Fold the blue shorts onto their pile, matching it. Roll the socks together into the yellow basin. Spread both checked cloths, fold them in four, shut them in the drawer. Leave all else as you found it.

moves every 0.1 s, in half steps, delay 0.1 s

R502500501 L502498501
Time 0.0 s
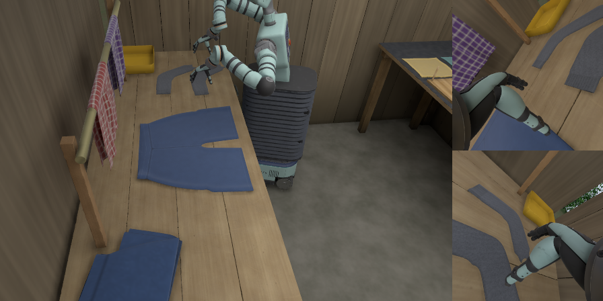C541 R474734741500600501401500517081t513490603i518589604m503590605e504678811 L477737661499600500598500482081t513510603i518411604m503411605e555713612

B499502501
B498507502
B496514504
B494521507
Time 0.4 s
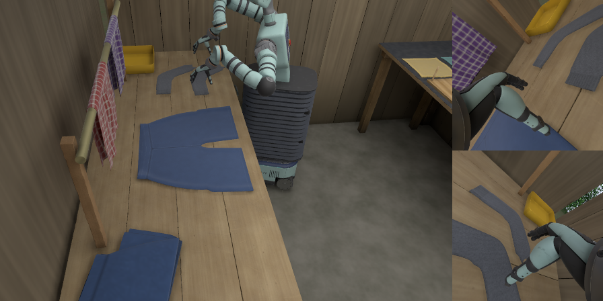C541 R474735738500600500401500517081t513490603i518589604m503590605e504678807 L477737658500600499599500483081t513510603i518411604m503411605e557713609

B491528509
L504502497 B489534511
B487540513
B486546514
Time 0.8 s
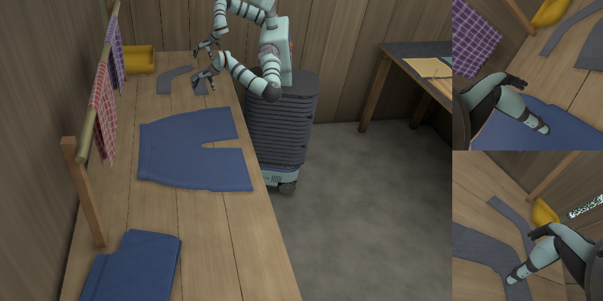C541 R477735719500600501401500513081t513490603i518589604m503590605e504678789 L483737639500600500599500486081t513510603i518411604m503411605e563713592

B484551516
B483555518
B481559519
B480562520
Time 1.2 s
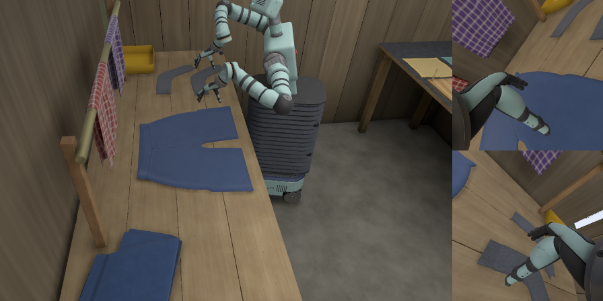C541 R481735688500600501400500508081t513490603i518589604m503590605e505678759 L492737608500600500600500491081t513510603i518411604m503411605e575713566

B479564521
B479566521
B479568521
B478568522
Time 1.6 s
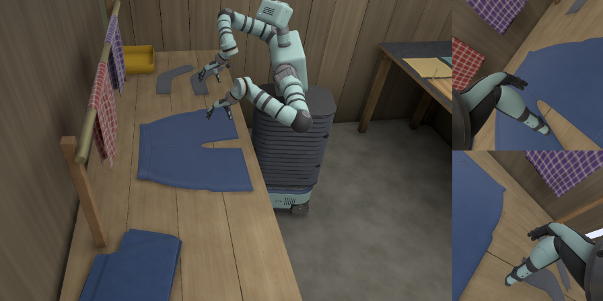C541 R490735650500600501400500502081t513490603i518589604m503590605e508678724 L505737572500600500600500498081t513510603i518411604m503411605e590713535

B478568522
B479567521
B479565521
B480561520
